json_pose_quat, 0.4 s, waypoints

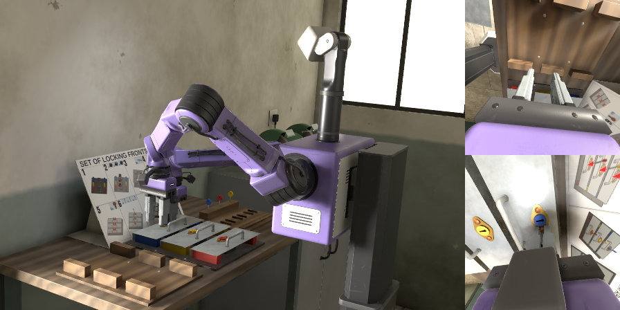R 614 -72 48, 0 0 -100, 100 -4 0, 8. L 450 240 158, 0 0 -100, 100 -5 0, 36. Base. Camera -501 1572 667, 47 -86 -19, -87 -48 6
{"right": {"position": [0.614, -0.072, 0.048], "rotation": [0.000, 0.721, 0.693, 0.002], "gripper": 0.008}, "left": {"position": [0.450, 0.240, 0.158], "rotation": [0.001, 0.723, 0.691, 0.001], "gripper": 0.036}, "base": [0.000, 0.000, 0.000]}

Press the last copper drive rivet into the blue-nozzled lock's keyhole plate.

{"right": {"position": [0.614, -0.075, 0.055], "rotation": [0.000, 0.727, 0.686, 0.002], "gripper": 0.022}, "base": [0.000, 0.000, -0.001]}
